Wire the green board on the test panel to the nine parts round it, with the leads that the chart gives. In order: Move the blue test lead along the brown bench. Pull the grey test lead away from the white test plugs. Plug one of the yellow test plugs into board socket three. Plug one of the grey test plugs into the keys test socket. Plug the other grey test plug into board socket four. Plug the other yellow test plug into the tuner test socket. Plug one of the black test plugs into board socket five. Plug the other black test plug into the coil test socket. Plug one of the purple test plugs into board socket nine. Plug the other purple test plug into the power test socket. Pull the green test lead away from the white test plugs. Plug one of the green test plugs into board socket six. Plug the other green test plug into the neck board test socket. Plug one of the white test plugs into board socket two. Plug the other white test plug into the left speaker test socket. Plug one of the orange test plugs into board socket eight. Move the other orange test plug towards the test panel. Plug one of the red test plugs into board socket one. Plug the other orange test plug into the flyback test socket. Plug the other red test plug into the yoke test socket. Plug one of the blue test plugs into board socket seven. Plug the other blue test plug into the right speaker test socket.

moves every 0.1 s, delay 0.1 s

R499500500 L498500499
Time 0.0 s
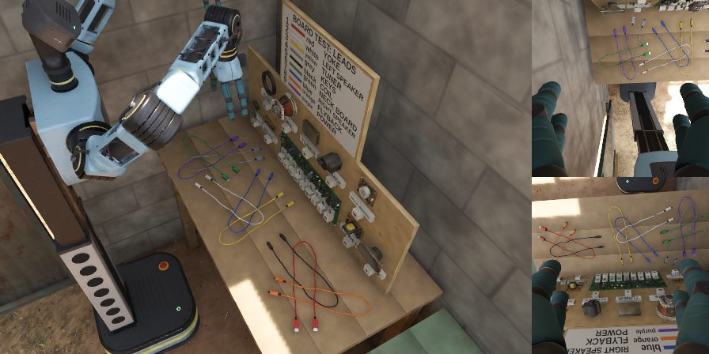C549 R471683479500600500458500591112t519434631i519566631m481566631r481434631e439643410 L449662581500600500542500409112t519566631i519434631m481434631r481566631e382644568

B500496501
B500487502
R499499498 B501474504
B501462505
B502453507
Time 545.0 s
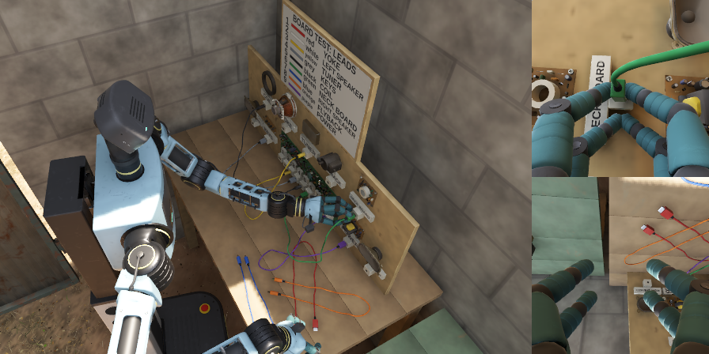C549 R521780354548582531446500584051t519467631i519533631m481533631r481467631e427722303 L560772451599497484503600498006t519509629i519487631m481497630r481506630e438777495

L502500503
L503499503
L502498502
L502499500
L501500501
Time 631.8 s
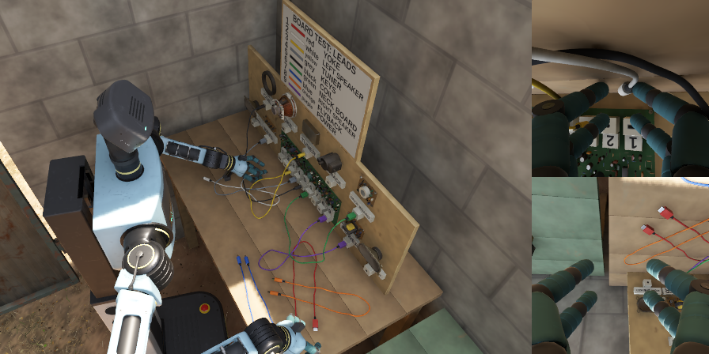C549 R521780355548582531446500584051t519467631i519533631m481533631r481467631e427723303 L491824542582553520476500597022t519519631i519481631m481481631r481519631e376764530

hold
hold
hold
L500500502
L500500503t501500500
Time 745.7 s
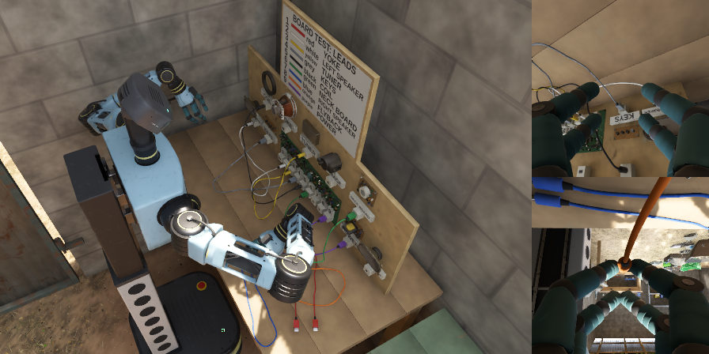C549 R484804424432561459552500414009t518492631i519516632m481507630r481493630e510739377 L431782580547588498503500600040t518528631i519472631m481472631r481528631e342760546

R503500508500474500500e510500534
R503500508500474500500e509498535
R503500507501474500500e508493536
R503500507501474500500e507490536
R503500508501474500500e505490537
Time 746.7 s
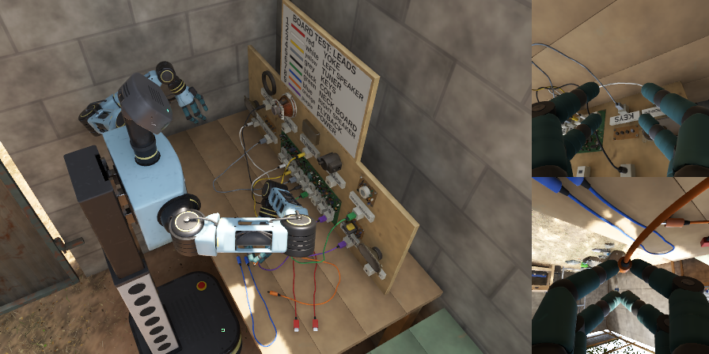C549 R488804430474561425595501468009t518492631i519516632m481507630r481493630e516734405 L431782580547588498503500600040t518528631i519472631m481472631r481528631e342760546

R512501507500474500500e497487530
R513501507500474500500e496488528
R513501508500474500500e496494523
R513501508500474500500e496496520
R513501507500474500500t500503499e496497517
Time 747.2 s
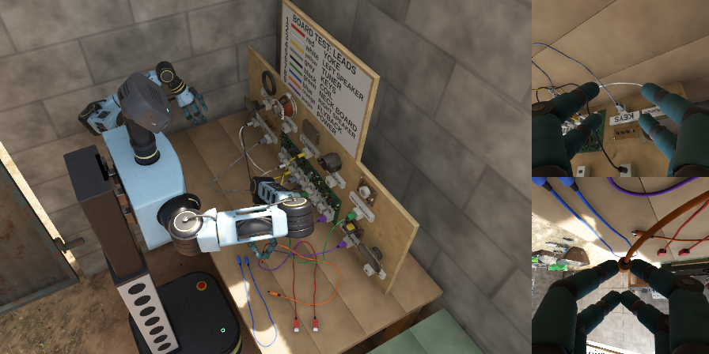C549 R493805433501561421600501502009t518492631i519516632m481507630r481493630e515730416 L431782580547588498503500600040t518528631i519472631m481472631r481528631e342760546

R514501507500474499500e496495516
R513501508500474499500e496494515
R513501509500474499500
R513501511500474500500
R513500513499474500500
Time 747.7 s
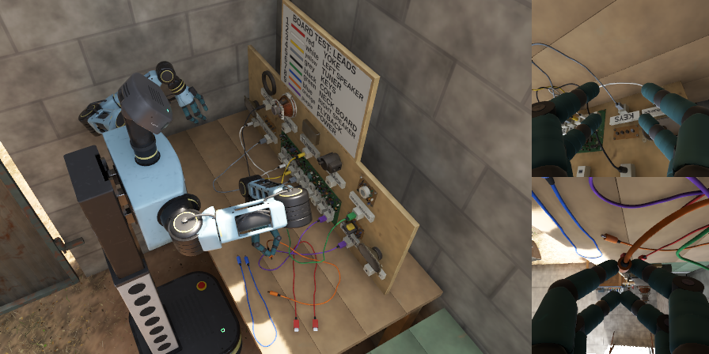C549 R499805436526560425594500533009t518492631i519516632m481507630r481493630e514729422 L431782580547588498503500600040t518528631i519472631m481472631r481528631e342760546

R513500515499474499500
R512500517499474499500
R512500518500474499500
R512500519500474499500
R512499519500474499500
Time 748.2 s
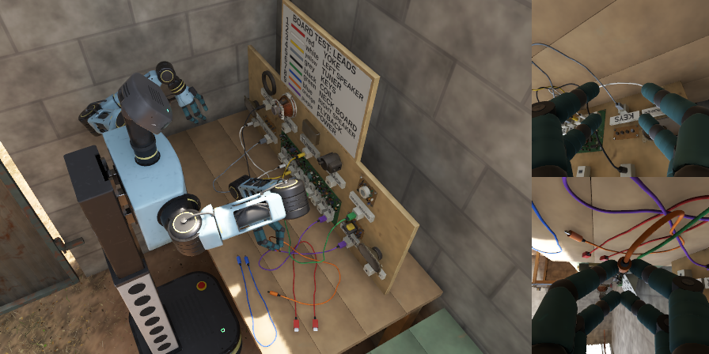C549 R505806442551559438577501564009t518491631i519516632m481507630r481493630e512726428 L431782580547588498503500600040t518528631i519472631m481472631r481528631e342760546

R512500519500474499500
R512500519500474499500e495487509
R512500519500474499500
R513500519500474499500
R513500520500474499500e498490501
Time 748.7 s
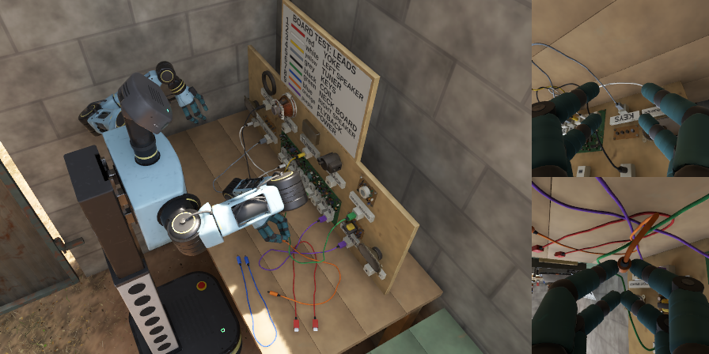C549 R511806451571558461548500588009t518491631i519516632m481507630r481493630e510722431 L431782580547588498503500600040t518528631i519472631m481472631r481528631e342760546

R513500521500474499500i499492498e499491499
R513501522500474499500t500504498i499491497m500496498r500504498e500492497
R514501523500474499500t500505498i499490496m500495498r500505498e499490498
R514501523500474500500i499490496m500494497r500506497e502494491
R513501524500474500500i499490496e505498486
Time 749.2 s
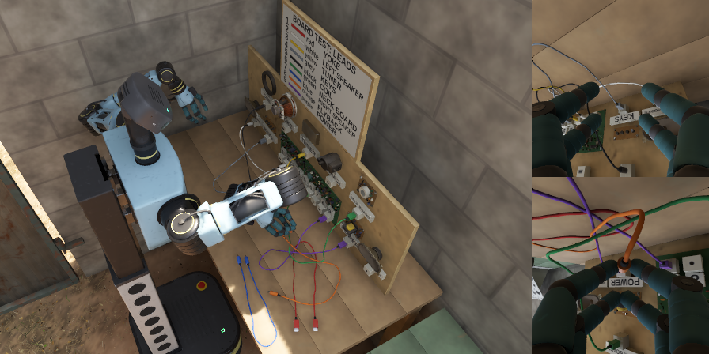C549 R517806461581557488515500599008t518491631i519516632m481507630r481494630e509719431 L431782580547588498503500600040t518528631i519472631m481472631r481528631e342760546

R514502523501474500500e507502481
R516503524501475499500i499490497e509503478
R518506523501475499500e509506477
R521510523501477499500e511513472
R524514523501478500500e511519469
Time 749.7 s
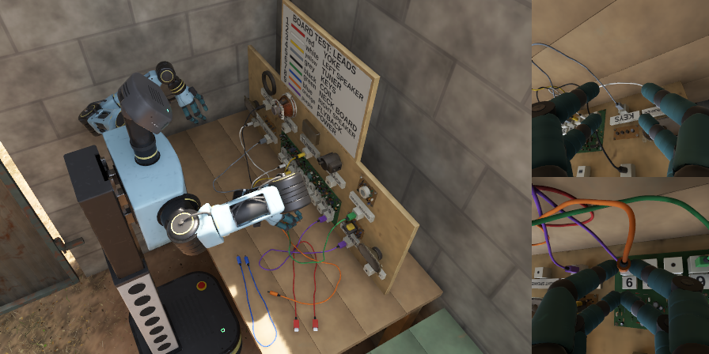C549 R523807471581557515481501598008t518491631i519515631m481506630r481494630e512719425 L431782580547588498503500600040t518528631i519472631m481472631r481528631e342760546

R524517521501481500500e510521471
R524517517501484500500e508522473
R519514513500487500500e505519480
R514510508500491500500e504513483
R508505504e502508490
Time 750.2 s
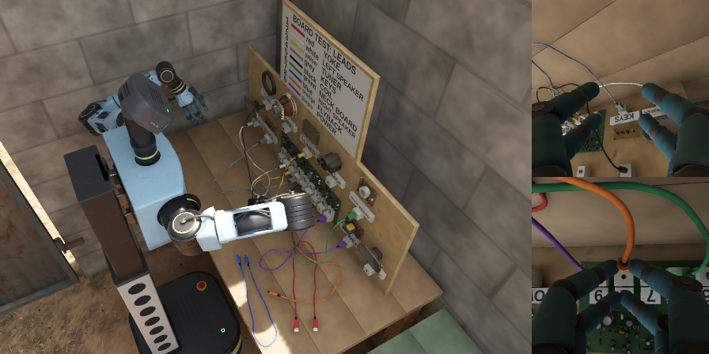C549 R531813480575556534459500591008t518491631i519515632m481506630r481494630e515726415 L431782580547588498503500600040t518528631i519472631m481472631r481528631e342760546

R504503501
R502501500501499500500t501504499i499493497m500497499r500503499
Rt501503499i499494497m500498499r500502499
Ri499494498
Ri499494498
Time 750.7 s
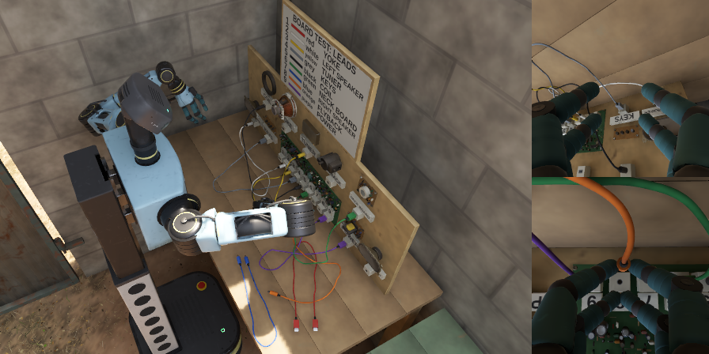C549 R533815482573556539453500588009t519491631i519515631m481507630r481494630e516728413 L431782580547588498503500600040t518528631i519472631m481472631r481528631e342760546

Ri499494498
Rt500505498i499492497m500495498r500505498
R502497499501500499500t500507497i499489496m500493497r500507497e500503498
R504495500502500497500i499488496m500492497r500508497e501505494
R507493500502500496500e501508492
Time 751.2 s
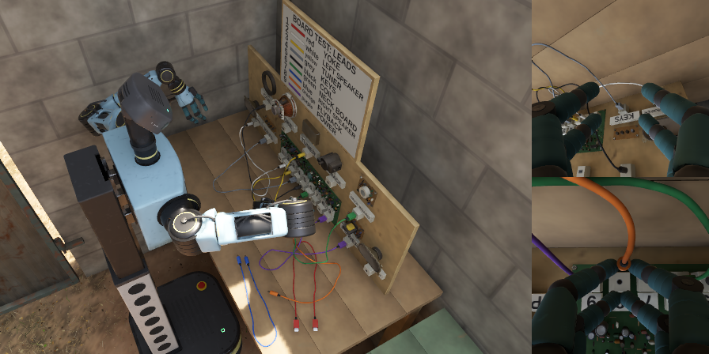C549 R534815482573556539453500588008t519491631i519515631m481506630r481494630e516728412 L431782580547588498503500600040t518528631i519472631m481472631r481528631e342760546

R508492501503500495500e501509492
R509492501503500495500e501508492
R509493501503500495500e500509491
R509494502502500496500e501508491
R508496502e500509493
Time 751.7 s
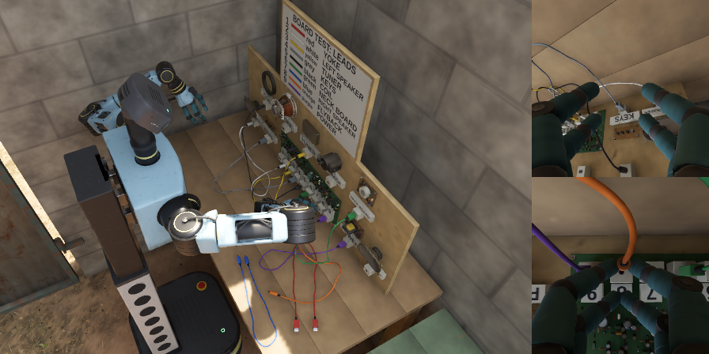C549 R536812482576551540453500588008t519491631i519515631m481506630r481494630e516731409 L431782580547588498503500600040t518528631i519472631m481472631r481528631e342760546

R505498501501500498500
hold
hold
hold
hold
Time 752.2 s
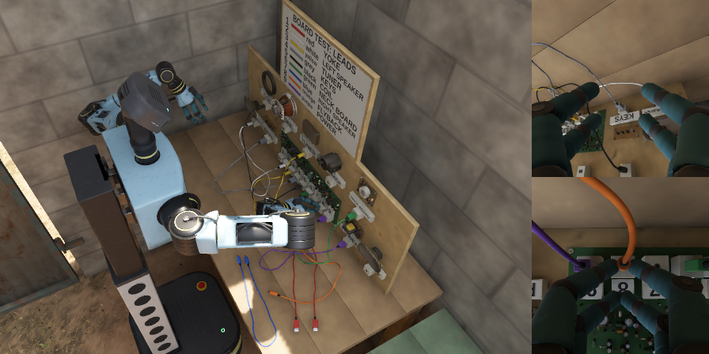C549 R539811483578548541453500588008t519491631i519515631m481506630r481494630e516734407 L431782580547588498503500600040t518528631i519472631m481472631r481528631e342760546

R501499500
R503499500e500505496
R504499501e500507494
R504499501e500509492
Re500508492
R502499500
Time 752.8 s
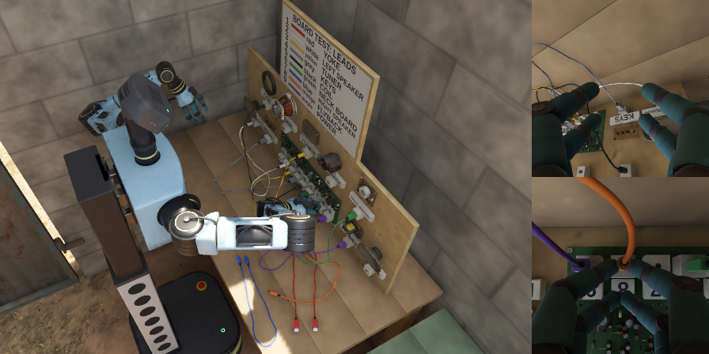C549 R540811484578548541453500588008t519491631i519515631m481506630r481494630e516735406 L431782580547588498503500600040t518528631i519472631m481472631r481528631e342760546

hold
hold
hold
R501500500e499507497
Re499509494
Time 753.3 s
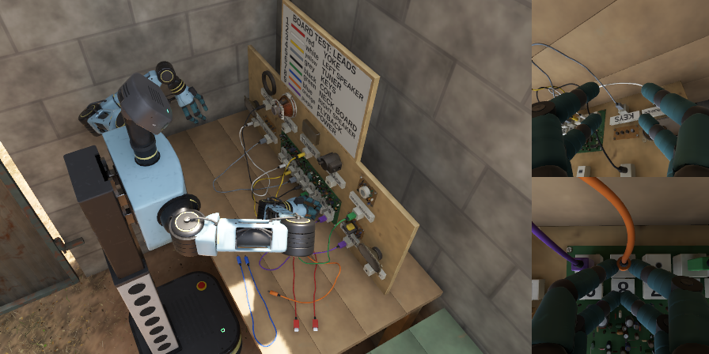C549 R540811484578548541453500588008t519491631i519515631m481506630r481494630e516737405 L431782580547588498503500600040t518528631i519472631m481472631r481528631e342761546

hold
R501500499t499508496i501486494m500490495r500510495
Rt499510496i501484493m500488494r500512494
Rt499511495i501482492m500486493r500514493
Rt500512494i501480491m500484491r500516491
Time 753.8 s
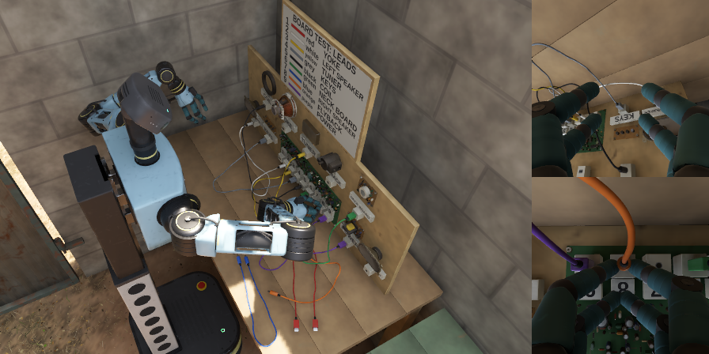C549 R541811484578548541453500588007t518492631i519515631m481506630r481494630e516739403 L431782580547588498503500600040t518528631i519472631m481472631r481528631e342760546

Rt500514494i501478490m500482490r500518490
Rt500514493i501477489m500481489
R501500499i501477489
R502500500i501477489e500503496
Re500503497
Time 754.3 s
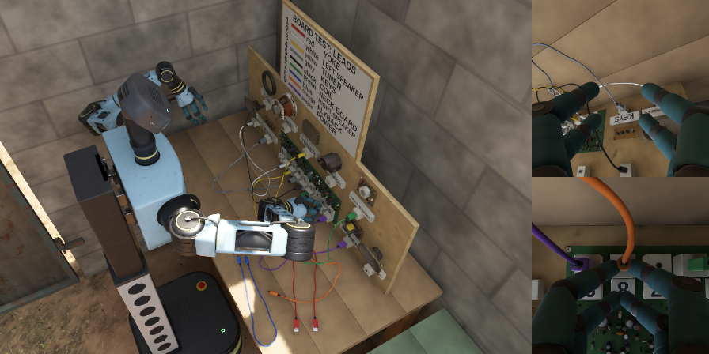C549 R541811484578548541453500588006t518492630i519515631m481505630r481495630e516739403 L431782580547588498503500600040t518528631i519472631m481472631r481528631e342760546

hold
hold
hold
hold
R502499500
hold
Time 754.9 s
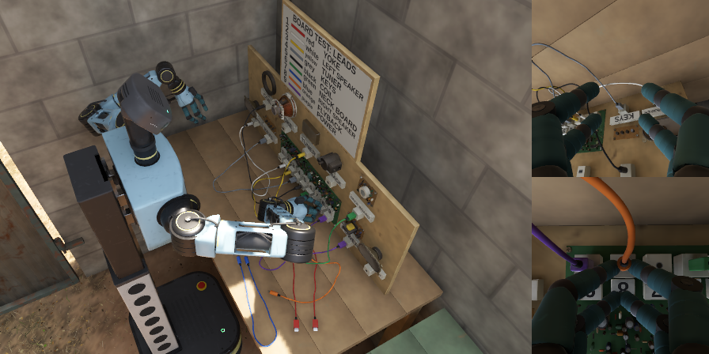C549 R541811484577548541453500588006t518493630i519515631m481505630r481495630e516740402 L431782580547588498503500600040t518528631i519472631m481472631r481528631e342760546

R503500500
R503500500
R503500501
hold
R504500501
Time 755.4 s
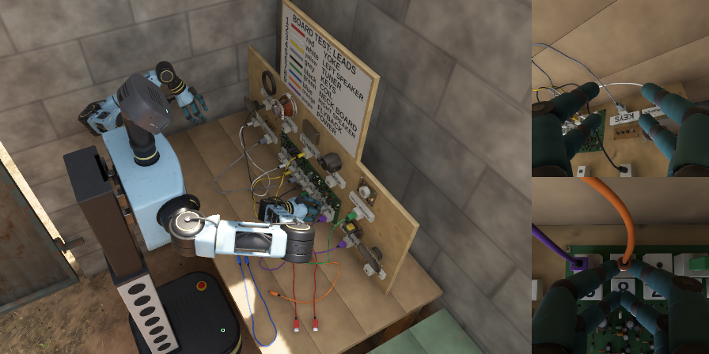C549 R541811484577548541453500588006t518493630i519515631m481505630r481495630e516740402 L431782580547588498503500600040t518528631i519472631m481472631r481528631e342760546

hold
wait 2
R501500499t500507497i501488495m500490495r500510495
R499500498t500499500i500499500m500501500r500501500
R498500498t500498500i500502500m500502500r500498500
Rt500496500i500504500m500504500r500496500
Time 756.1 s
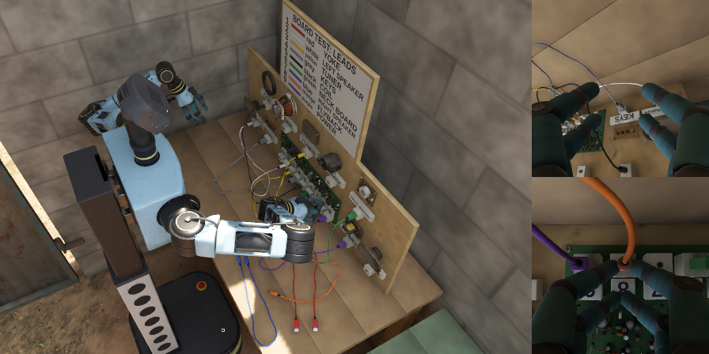C549 R541811484578548541453500588009t518491630i519516631m481507630r481494630e516740402 L431782580547588498503500600040t518528631i519472631m481472631r481528631e342760546

R497501498499500502500t500493500i500507500m500508500r500491500
R496502499498500504500t500492501m500508501r500491501
R496502499498500505500i500501500m500507501
R496503499498500506500i500496500r500496501
R497502499498500504500
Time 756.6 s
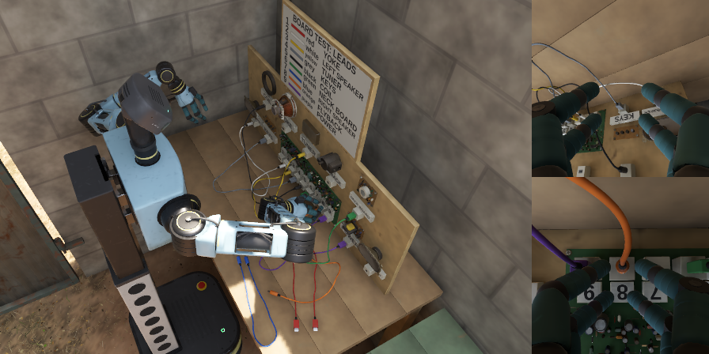C549 R540811484576551540453500588023t518483631i519521631m481515631r481485631e516739402 L431782580547588498503500600040t518528631i519472631m481472631r481528631e342761546

Rm500502500r500498500
hold
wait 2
R500499500t500506500i500495500m500496500r500505500
R500498500
Rt500506500i500494500m500496500
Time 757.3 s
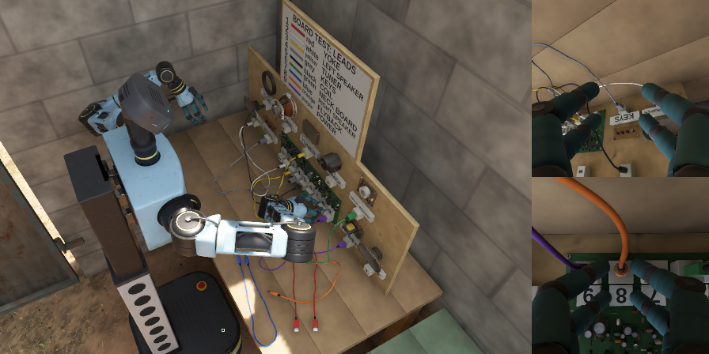C549 R540812484574554539453500588018t518483631i519517631m481517631r481483631e516739402 L431782580547588498503500600040t518528631i519472631m481472631r481528631e342761546

R500498500t500506500i500494500m500496500r500505500
Rt500501499i500499499m500496500r500505500
Rt500500499i500500499m500496500
Rm500496500r500505500
Rm500496500r500505500
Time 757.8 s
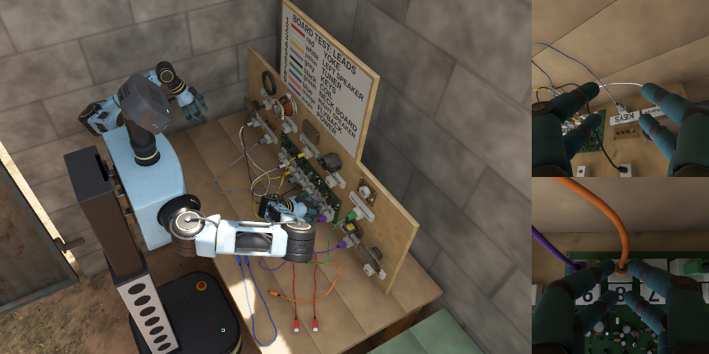C549 R540812485574554539453500588011t518487631i519514632m481511631r481491631e516739402 L431782580547588498503500600040t518528631i519472631m481472631r481528631e342761546

Rm500496500
Rm500495500
R500499498t500506498i500491497m500492497r500508496
Rt500516493i500476488m500478487r500523486
R501500498t500517492i500474486m500476485r500525484
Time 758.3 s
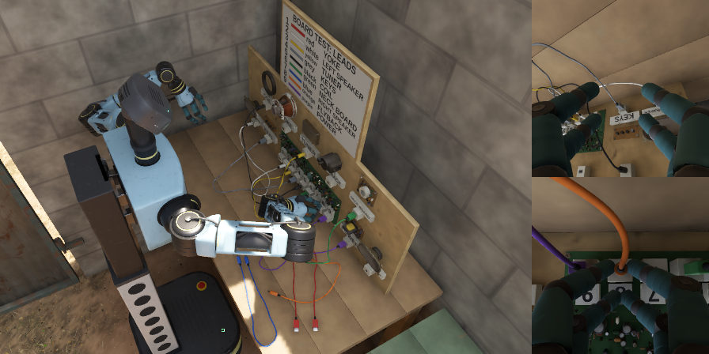C549 R540812485574554539453500588009t518488631i519513631m481507631r481494631e516739402 L431782580547588498503500600040t518528631i519472631m481472631r481528631e342761546

R502500498t500515492i500476487m500478486r500523485
R504500499t500516492i500475487m500477486r500524485
R506499501i500474486m500476485r500525484
R508499503t500517491i500472484m500474483r500527482
R511499504t500520490i500468481m500471480r500530479
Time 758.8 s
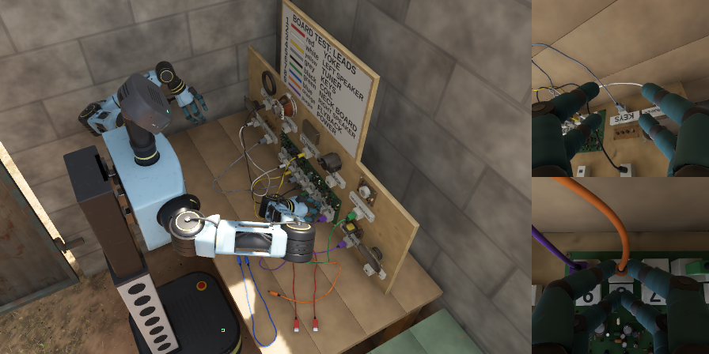C549 R540812485574555539453500588006t518490630i519512630m481506630r481496630e516739402 L431782580547588498503500600040t518528631i519472631m481472631r481528631e342761546

R512500503t500522488i500465477m500468476r500533475
R513500503t500524486i500462473m500465472r500536471
R512500504t500525485i500461472m500464471r500537470
R510500504
R507500503
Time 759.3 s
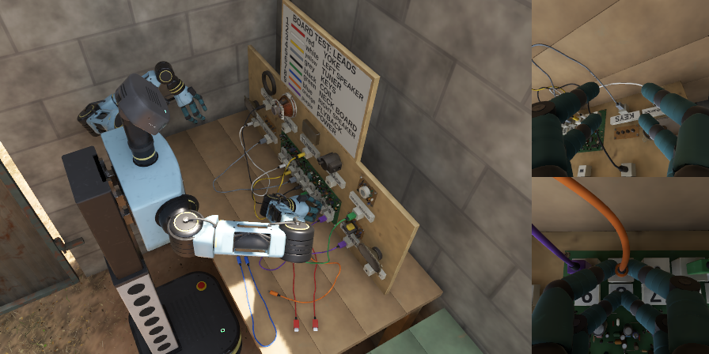C549 R541811485573555539453500588005t519491629i519512630m481505630r481496630e516738402 L431782579548588498503500600040t518528631i519472631m481472631r481528631e342760546

R504500501
R501500499
R500500498
R500500498
R500500499
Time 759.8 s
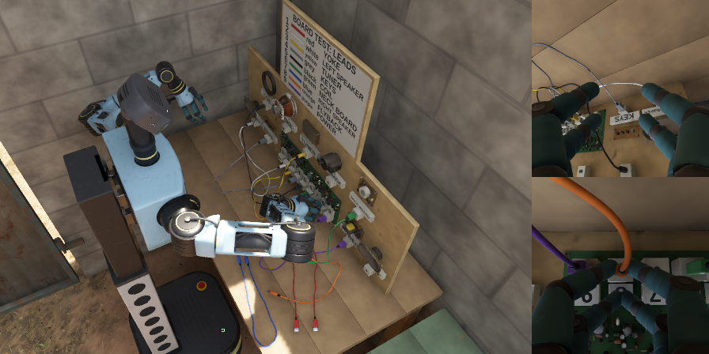C549 R541812485574555539453500588005t519491629i519512630m481505630r481496630e516739402 L431782580547588498503500600040t518528631i519472631m481472631r481528631e342760546

hold
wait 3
R501500499
R501501499
R502502499
R503502499
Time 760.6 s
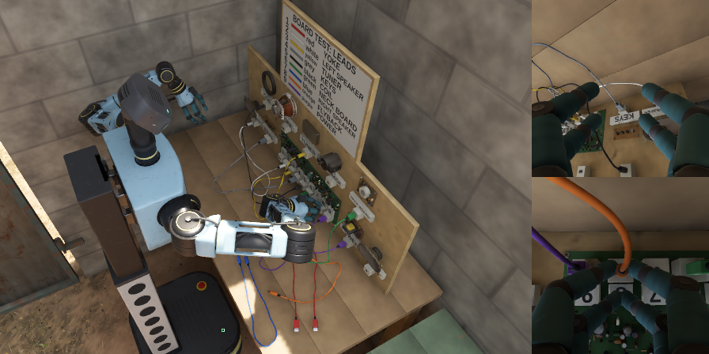C549 R541812485574554539453500588005t519491629i519512630m481505630r481496630e516739402 L431782580547588498503500600040t518528631i519472631m481472631r481528631e342760546

R505502501
R508501502
R511501504
R513500505
R513500505
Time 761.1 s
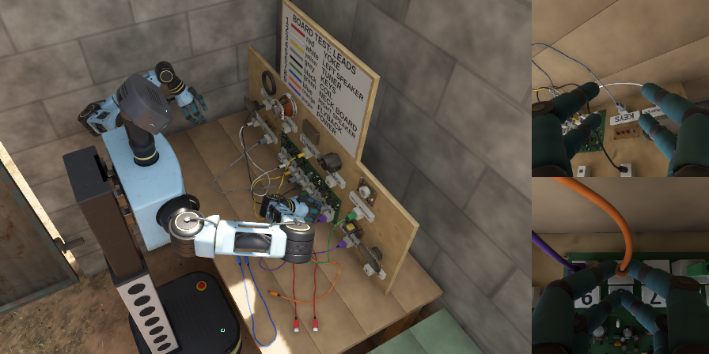C549 R541812485574555539453500588005t519491629i519512630m481505630r481496630e516739402 L431782579548588498503500600040t518528631i519472631m481472631r481528631e342760546

hold
R506500501e500498504
R502499499
R499499498
R497499497
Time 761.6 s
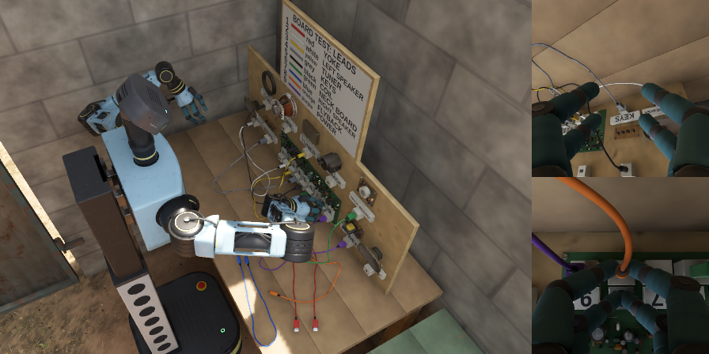C549 R542812486574555539453500588005t519491629i519512630m481505630r481496630e516739403 L431782579548588498503500600040t518528631i519472631m481472631r481528631e342760546

R497499497
R497499497
Rt500522488i500463475m500466474r500534473
Rt500516492i500470483m500473482r500527481
Rt500515493i500472484m500475483r500526483
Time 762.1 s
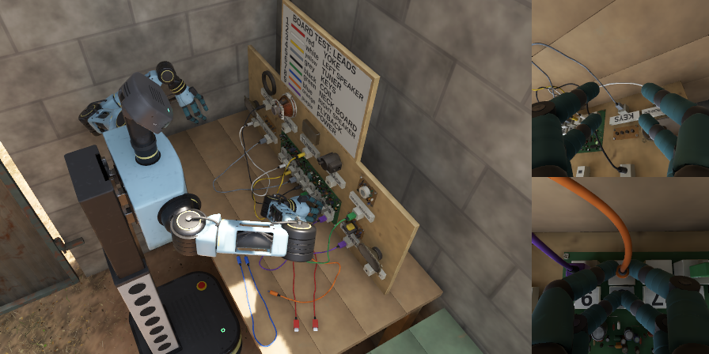C549 R542812485574554539453500588005t519491629i519512631m481505630r481496630e516739402 L432782580547588498503500600040t518528631i519472631m481472631r481528631e342760546

Rt500518491i500468481m500471480r500529480
Rt500515493i500474486m500476485r500524485 L498499498t500506500i500494500m500494500r500506500
Rt500505498i500490496m500491496r500509496 L494499497500499499500t500513500i500487500m500487500r500513500
Rt500499500i500501500m500501500r500499500 L488500496500497498500
Rt500497500i500503500m500503500r500497500 L478500493500495496500
R497499498t500495500i500505500m500505500r500495500 L467501491500493493500
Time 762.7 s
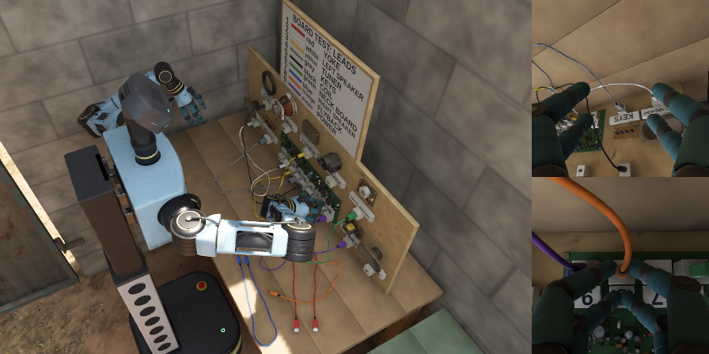C549 R542812485574554539453500588008t518490630i519514631m481507631r481495631e516739402 L430782579548588499502500600060t518538631i519463631m481463631r481537631e342761544

R495498496t500481501i500517499m500519500r500479500 L454502492501490491500e489531437
R491495494t500481501m500521500r500478500 L443503494501488489500e496536425
R485491490t500487501i500511500 L435504493501486488500e502533419
R479488487500501500500t500494501 L431504490501485488500
R476486484500504501500t500496501r500496500 L431505484502485488500
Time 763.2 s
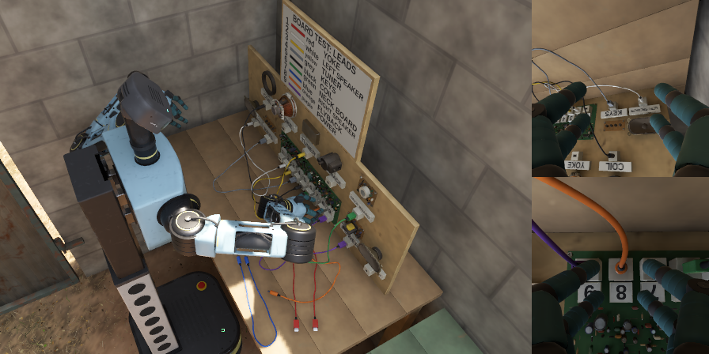C549 R538811483574554539453500588043t519471631i519530631m481528631r481473631e516738401 L410783578560580508487500599065t518541631i519459631m481459631r481540631e338772521

R475485483499508501500t500499500 L434504478503486488500
R479486483499513502500 L443504475503487489500
R483489484499518503500r500499500e500502512 L453504476503489491500
R488492486499522504500e500504517 L466503481502491493500
R491493487498524504500e500504521 L476502488501494495500
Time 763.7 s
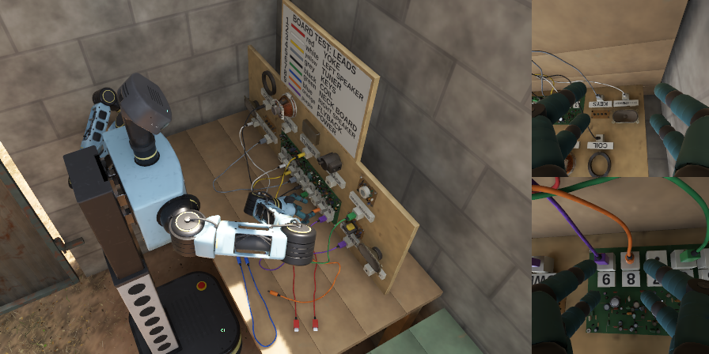C549 R530806477577557528466499594045t519470631i519530631m481530631r481470631e516738400 L388784570569569522470500595066t518541631i519459631m481459631r481541631e344778491

R493494487498525504500 L485501493
R494494487499526504500 L492501497500498499500
R494494487499526505500
R494494487500526505500
R494495486500526505500
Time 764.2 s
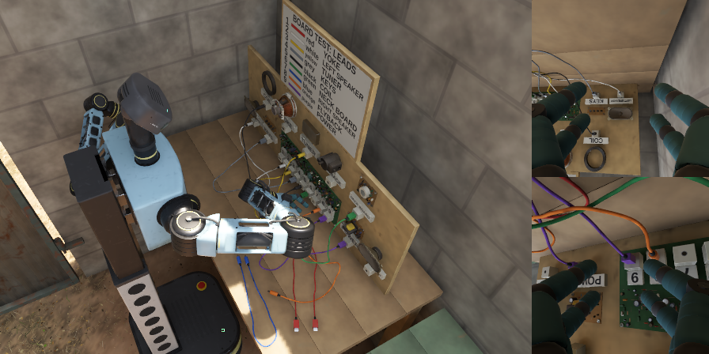C549 R528804472579561504496500600045t519470631i519530631m481530631r481470631e516740407 L383785568570567526465500594066t518541631i519459631m481459631r481541631e347778484

R495495486500526504500
R495495486500526504500e499500513
R494494486501526504500e500489515
R494494486501526504500e500483517
R494493486502526504500e500480515
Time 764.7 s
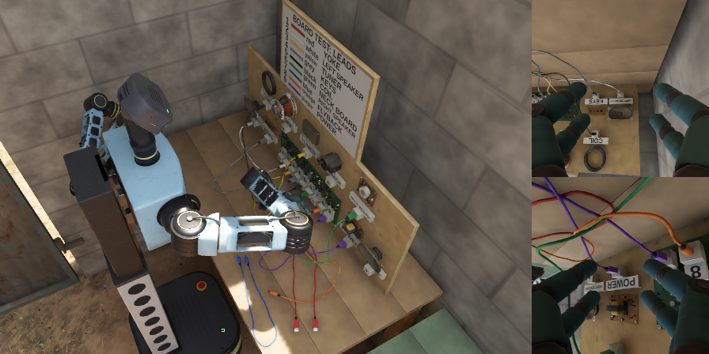C549 R526802466570566475533500594045t519470631i519530631m481530631r481470631e515742412 L383785568570567526465500594066t518541631i519459631m481459631r481541631e347778484

R494494485502526504500e500477513
R494494485502526504500e500477510
R495494485502526504500e500477508
R494494485503526504500e499477506 Le500500501
R494494485503526504500e499477504
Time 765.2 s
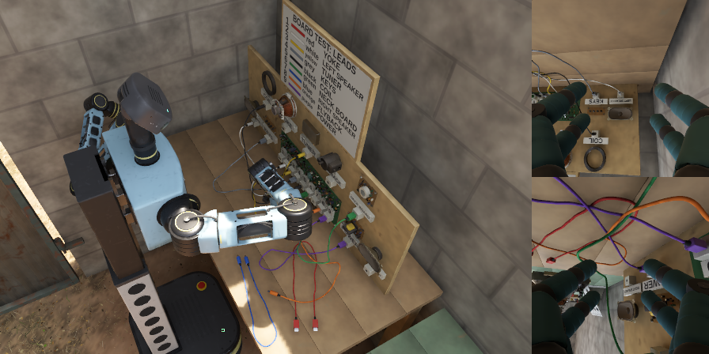C549 R523800460555571455564500577045t519470631i519530631m481530631r481470631e515734416 L383785568570567526465500594066t518541631i519459631m481459631r481541631e347778484

R494494485503526504500e499476501
R494494485504526503500e498474501
R494493485504526503500e498475499
R494493485504526502500e499482495
R494494485504526502500e501491489
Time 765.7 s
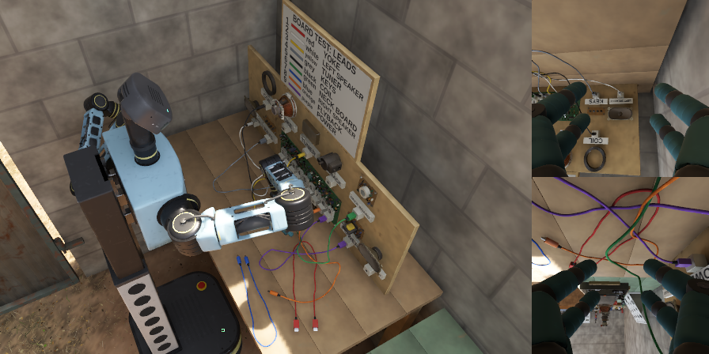C549 R521798454536575444584500554045t519470631i519530631m481530631r481470631e515724417 L383785568570567526465500594066t518541631i519459631m481459631r481541631e347778484

R494494485504526502500e502497485
R494495485504526502500
R494495486504525502500
R495495487504525501500
R496495487505525501500
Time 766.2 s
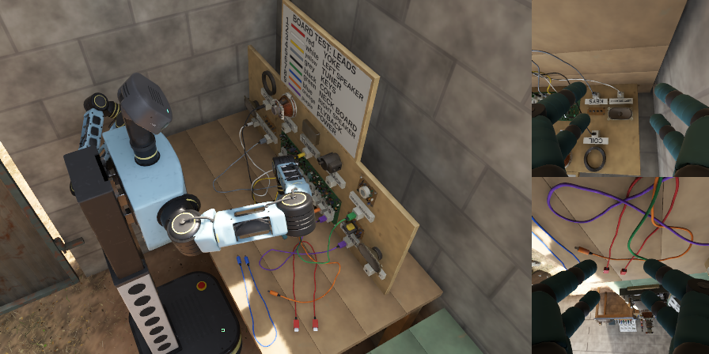C549 R518796448511579440598500519045t519470631i519530631m481530631r481470631e515722412 L383785568570567526465500594066t518541631i519459631m481459631r481541631e347778484

R496495487505526500500
R496495487505526500500
R496495488504526500500
R496496488504526500500
R496496488504525499500e499499478
